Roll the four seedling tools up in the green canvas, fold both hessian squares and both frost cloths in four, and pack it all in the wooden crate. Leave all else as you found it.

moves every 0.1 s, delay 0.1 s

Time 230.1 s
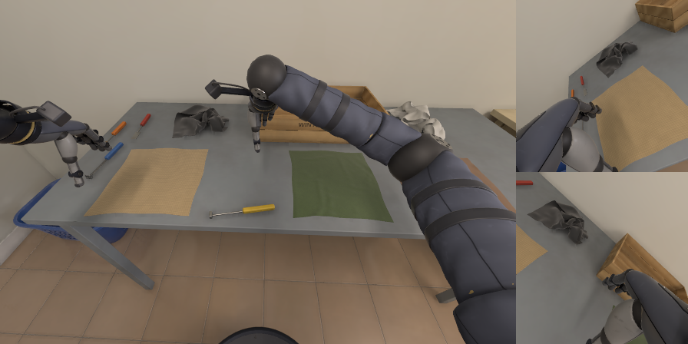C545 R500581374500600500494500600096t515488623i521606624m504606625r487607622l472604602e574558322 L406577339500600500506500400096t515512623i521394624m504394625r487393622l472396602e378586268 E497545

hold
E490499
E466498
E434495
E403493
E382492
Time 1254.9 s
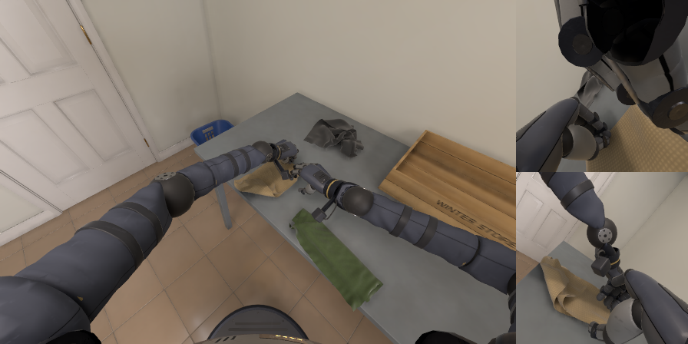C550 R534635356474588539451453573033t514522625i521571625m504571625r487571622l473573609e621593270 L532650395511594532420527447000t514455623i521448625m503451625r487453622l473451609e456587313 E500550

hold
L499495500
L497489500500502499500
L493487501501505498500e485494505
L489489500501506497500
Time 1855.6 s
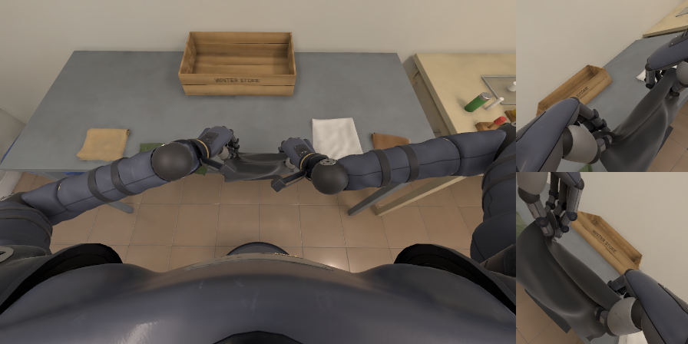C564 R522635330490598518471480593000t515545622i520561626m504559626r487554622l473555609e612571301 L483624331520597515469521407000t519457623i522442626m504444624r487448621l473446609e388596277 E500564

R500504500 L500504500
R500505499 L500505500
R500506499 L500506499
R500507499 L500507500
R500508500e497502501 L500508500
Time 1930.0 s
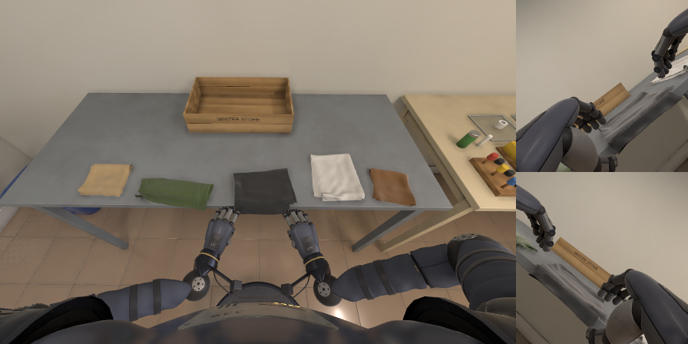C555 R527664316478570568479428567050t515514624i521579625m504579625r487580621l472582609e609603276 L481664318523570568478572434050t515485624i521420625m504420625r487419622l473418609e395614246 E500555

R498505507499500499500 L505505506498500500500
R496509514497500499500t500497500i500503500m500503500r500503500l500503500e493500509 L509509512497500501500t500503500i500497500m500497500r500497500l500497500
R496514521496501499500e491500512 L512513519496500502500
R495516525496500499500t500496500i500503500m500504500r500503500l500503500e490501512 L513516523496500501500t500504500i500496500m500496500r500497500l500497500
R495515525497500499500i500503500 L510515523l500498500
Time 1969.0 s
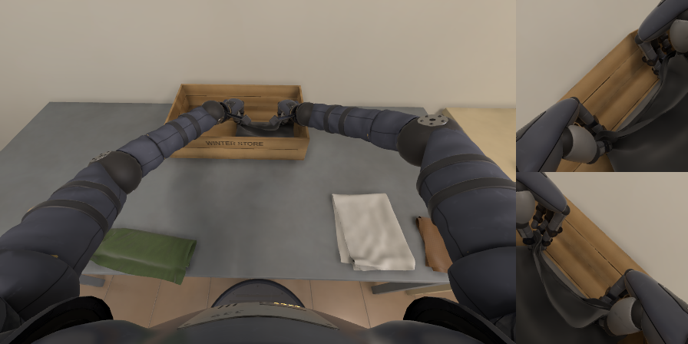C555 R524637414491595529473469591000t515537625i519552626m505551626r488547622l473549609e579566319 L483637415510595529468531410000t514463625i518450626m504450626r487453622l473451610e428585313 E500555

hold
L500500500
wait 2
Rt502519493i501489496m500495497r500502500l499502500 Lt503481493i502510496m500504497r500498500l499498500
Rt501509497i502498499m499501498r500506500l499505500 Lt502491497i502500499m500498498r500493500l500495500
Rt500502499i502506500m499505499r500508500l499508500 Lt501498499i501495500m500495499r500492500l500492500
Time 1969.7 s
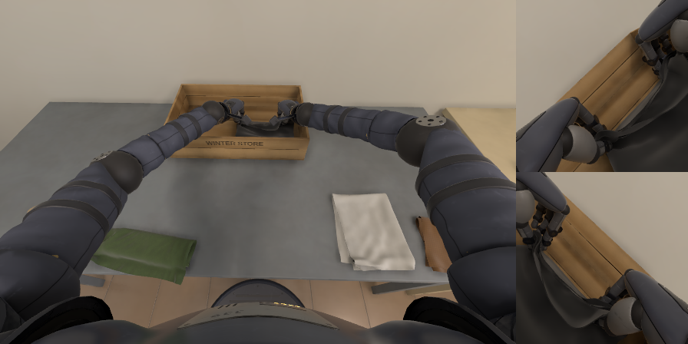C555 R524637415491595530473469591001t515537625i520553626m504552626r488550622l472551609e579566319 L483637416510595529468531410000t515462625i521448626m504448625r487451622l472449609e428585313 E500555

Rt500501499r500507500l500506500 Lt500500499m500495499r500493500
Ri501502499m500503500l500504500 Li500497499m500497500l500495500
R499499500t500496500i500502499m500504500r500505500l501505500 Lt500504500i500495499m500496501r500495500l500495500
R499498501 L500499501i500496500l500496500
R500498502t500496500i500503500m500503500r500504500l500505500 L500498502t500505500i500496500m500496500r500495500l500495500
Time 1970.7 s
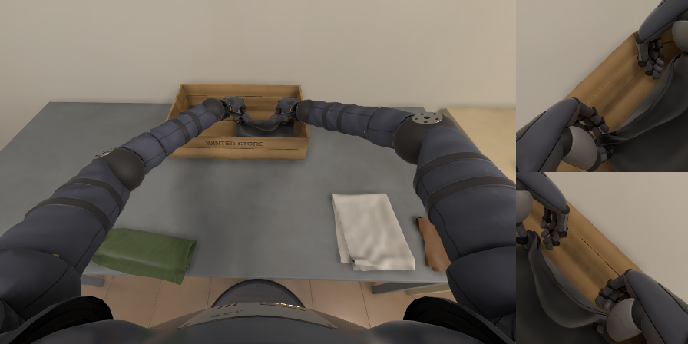C555 R524636417491595530473469591020t515529624i521565625m504565625r488566622l472568609e576565320 L483636418510595530468531410021t515471624i521435625m504435625r487435622l473432609e430583314 E500555

R500496507501500500500t500496500i500504500m500504500 L500497507t500504500i500496500
R500497508t500496500i500504500m500504500r500504500l500504500 L500496509501499500500t500504500i500496500m500496500r500496500l500496500
R501498510501500500500 L500496510502500499500
R501497512502500501500e486498503 L500497510502500499500
R500497512502500501500 L500498509502500500500
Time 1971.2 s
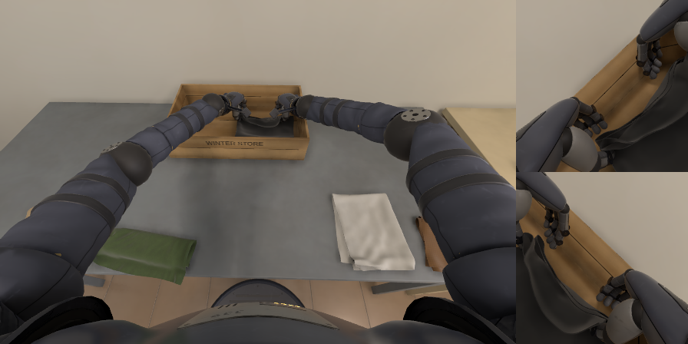C555 R524634422490594531473467590031t515524624i521570625m504570625r488571622l472572609e571564321 L483634423511594531469533411032t515476624i521430625m504430625r487429622l473427609e435581316 E500555

R500498513 L501498509502500500500
R501498513502500500500 L500498509
R500497511 L500499507501500499500
R501500507501501500500 L500499505
R500500504
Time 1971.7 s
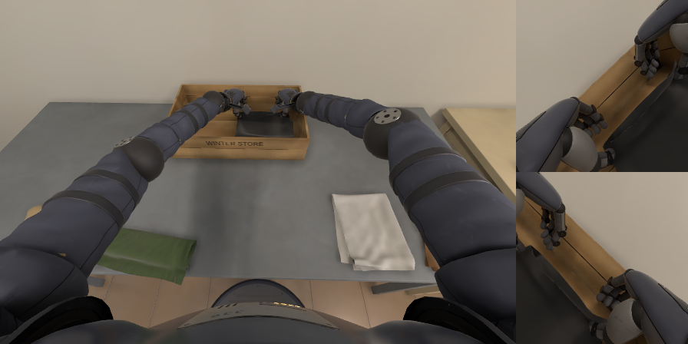C555 R524633428490593534473464590031t515524624i521570625m504570625r488571622l472573609e562566322 L483633427512594533469535412032t515476624i521430625m504430625r487429622l473427609e442579318 E500555

L500500500501500500500
hold
L500500500
hold
R500499500
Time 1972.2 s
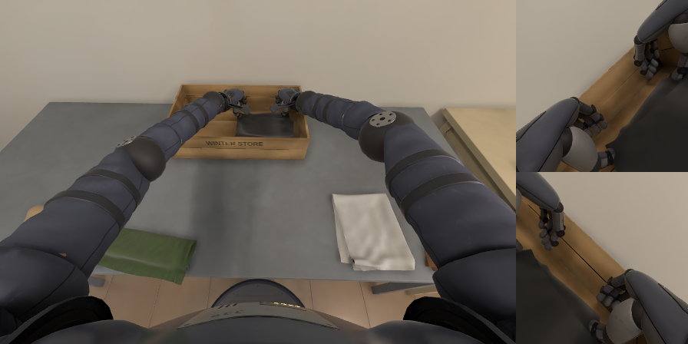C555 R524633429490593534473464590031t515524624i521570625m504570625r488571622l472573609e562566322 L483633427512593534469536412032t515476624i521430625m504430625r487429622l473427609e442579318 E500555

R500495500501500500500 L500495499501500500500
R499489500502500501500t500499500i500501500m500501500r500501500l500501500 L500489499502500499500t500501500i500499500m500499500r500499500l500499500
R499482498503500501500 L499482498503500499500
R499476497504500501500t500497500i500502500m500502500r500502500l500502500 L499476496503500499500t500502500i500498500m500498500r500498500l500498500
R500470494504500501500l500502500 L500471493503500499500
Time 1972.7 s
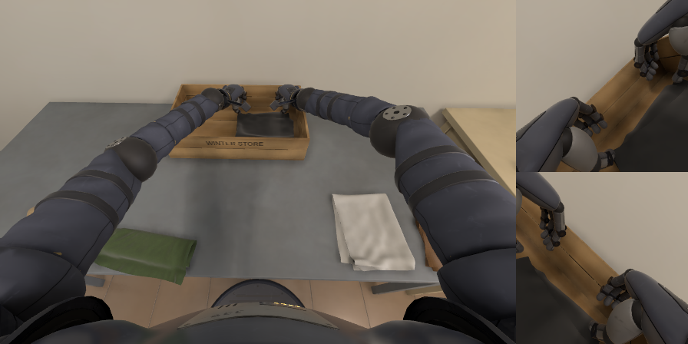C555 R524628428489592537474461588033t515523624i521571625m504571625r488572622l472573609e566563322 L483627427513592537470539413033t514477624i521429625m504429625r487428622l473427609e437579317 E500555

R500466488503499501500t500496500i500503500m500503500r500503500l500503500 L500467488503500499500t501504500i500497500m500497500r500497500l500497500e471496497
R500463480502499501500 L498464482502500499500
R501462473502500501500t500497500i500503500m500503500r500503500l500503500e539481491 L498463476501500499500t500504500i500497500m500497500r500497500l500497500
R502466467 L498466471
R503472464t500497500i500503500m500503500r500503500l500503500 L497471467t500502500i500498500m500497500r500497500l500497500
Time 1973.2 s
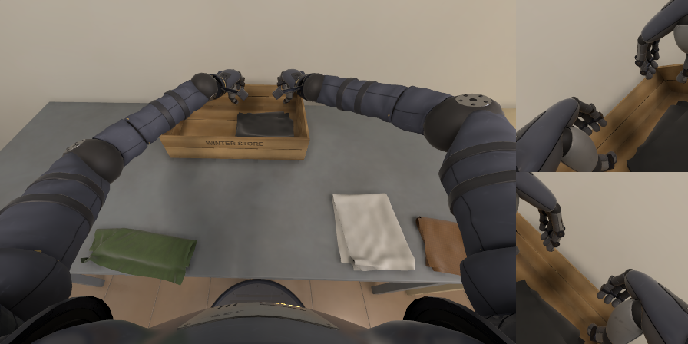C555 R524608419487590542475456586041t515518624i521575625m504575625r488576622l472577609e585556319 L483608418514590541471544415042t515482624i521425625m504425625r487424622l472423610e421577314 E500555

R503476461 L496475464m500498500
R503479457498499499500i500502500m500502500r500502500l500502500e530483485 L495479460t500502500i500498500m500498500r500498500l500498500
R504483455e527484484 L494482457498500500500e484499493
R505486453497500499500t501498500i500502500m500502500r500502500l500502500 L493485455498500501500t500503500i500498500m500498500r500498500l500498500e474495486
R505491452 L492490454498501501500e472493484
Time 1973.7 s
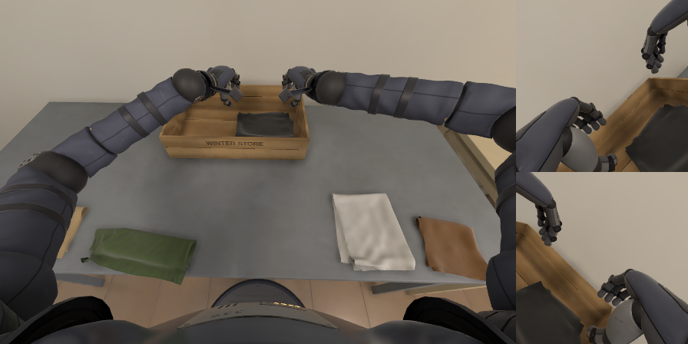C555 R527594393488590541474457586047t515516624i521578625m504579625r487579622l472581609e606547308 L480595394514590541471543414048t515485624i521422625m504422625r487421622l472419610e402577305 E500555

R505496452497500499500t500497500i500502500m500502500r500502500l500502500 L492494454497501501500t500502500i500498500m500498500r500498500l500498500
R506499452496499499500t500498500i500502500 L491498453496501501500
R507501453495499499500t500498500i500502500m500502500r500502500l500502500 L491500453496501501500t500502500i500498500m500498500r500498500l500498500
R507502456495500498500e517494484 L491501457496500501500
R507503461495500498500t500499500i500501500e513495486 L492501462495500502500i500498500
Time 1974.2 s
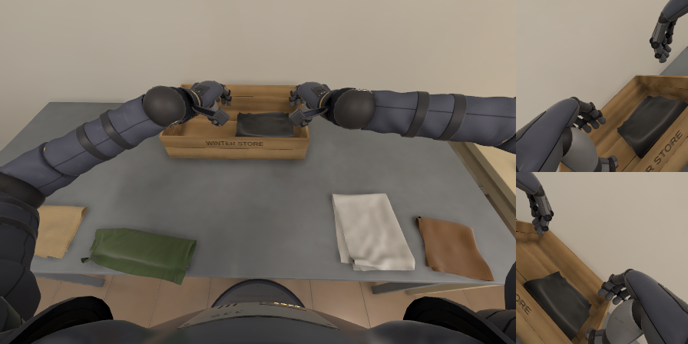C555 R530592369488592537474461588053t515513624i521581625m504581625r487581622l472583609e616546300 L475593370513592537470539413053t515487624i521420625m504419625r487419622l472416610e391576297 E500555

R506503470r500501500e510497489 L493501471e487495490
R504503479497500499500 L495502480497501501500
R502502489 L498501490
R501503497498500499500
L500500500499500500500
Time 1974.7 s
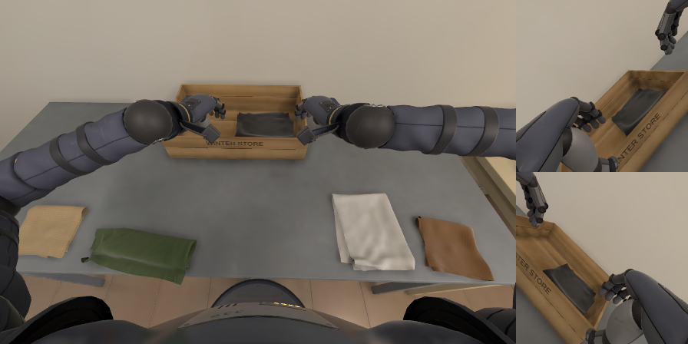C555 R532593357490594533473465590054t515512624i521581625m504582625r487582622l472584609e621544295 L472593358511594533469535412054t515488624i521418625m504419625r487418622l472416610e385574292 E500555

hold
hold
R500500499 B499500504
L500500500 B496500511
B493500520
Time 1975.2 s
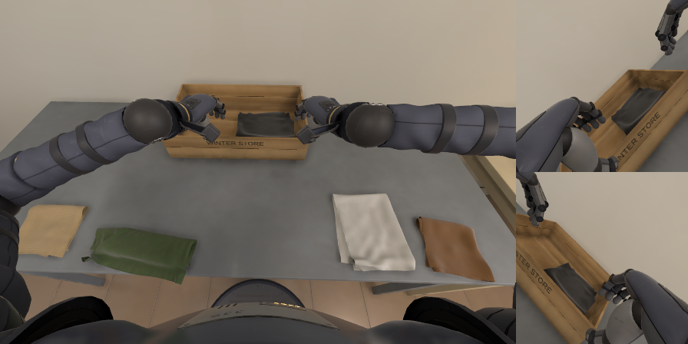C555 R532593357490594533473466590054t515512624i521581625m504582625r487582622l472584609e621544294 L472593358511594532469534411055t515488624i521418625m504419625r487418622l472416610e385574292 E500555

B491500527
R498499499 B488500535
L499500499 B486499542
B484499548
L499499499 B481499553
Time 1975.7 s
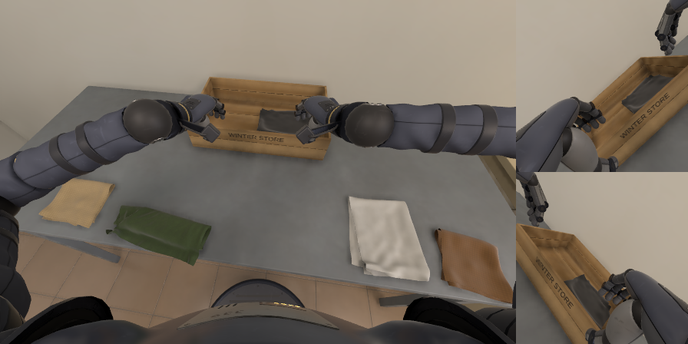C555 R532593357490594533473466590054t515512624i521581625m504582625r487582622l472584609e620544295 L472593358511594532469534411055t515488624i521418625m504419625r487418622l472416610e385574291 E500555

L499499499 B479499559
B478499565
R499499499500499500500 B476498569
B475498573
L499500499500499500500 B474498575
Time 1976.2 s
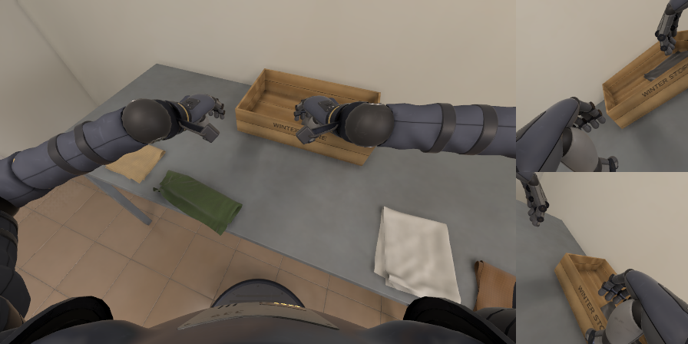C555 R532593357490594532472466590054t515512624i521581625m504582625r487582622l472584609e621544295 L472593358511594532469534411055t515488624i521418625m504419625r487418622l472416610e385574291 E500555

B473498577
B472498579
B472498581
R500500500 B472498581
B472498580
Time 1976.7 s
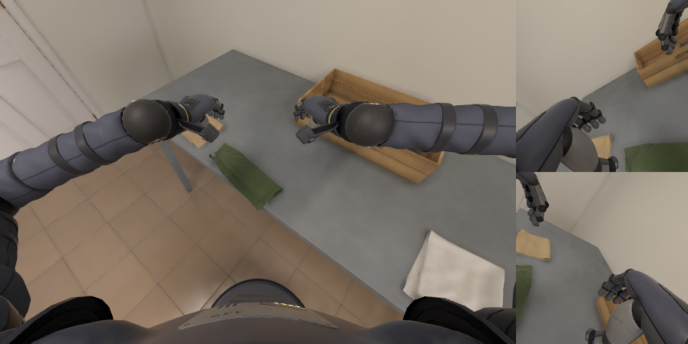C555 R532593357490594533472466590054t515512624i521581625m504582625r487582622l472584609e623544293 L472593358511594532470534411055t515488624i521418625m504419625r487418622l472416610e387574296 E500555

B473498579
B474498577
B474498574
B475498570
B477498565
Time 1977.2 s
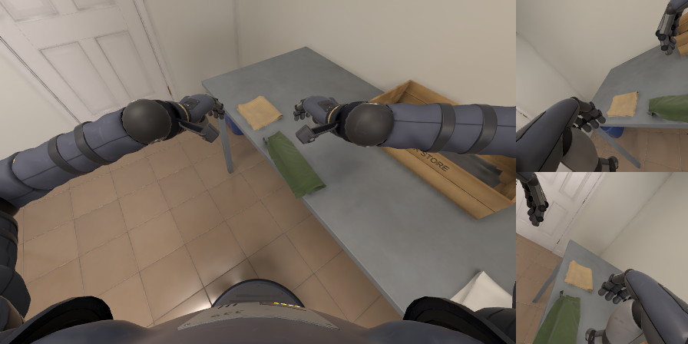C555 R532593357490594532472466590054t515512624i521581625m504582625r487582622l472584609e623544293 L472593358511594532470534411055t515488624i521418625m504419625r487418622l472416610e387574296 E500555

L501500500 B479498560
R501500500 B481498555
L501500501 B483499549
R501500500 B485499542
R502500500 B488499536
